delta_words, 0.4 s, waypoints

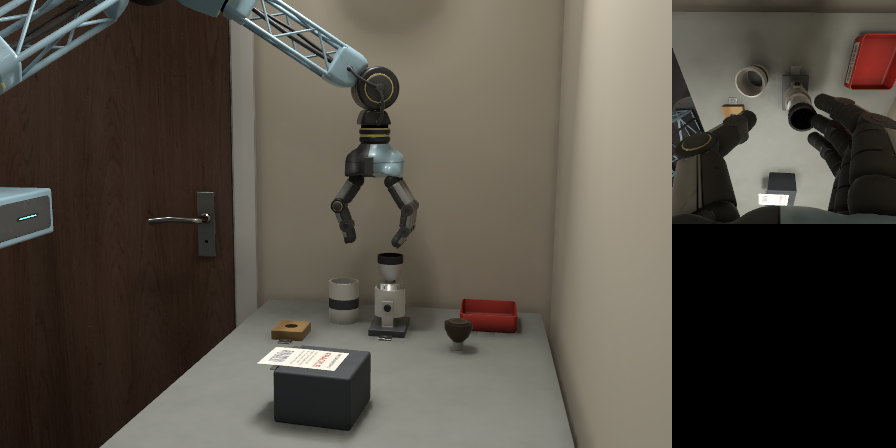R 76 244 1439, 1 100 -1, 97 -1 -25, 75, tips 0 -50 175, 30 48 178, 0 48 178, -30 48 178. Camera 1272, 0 15 99, 100 0 0

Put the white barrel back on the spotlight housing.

R left 32 down 8 away 20 ccw 41 open 1t500500500i500501500m500501500r500500500
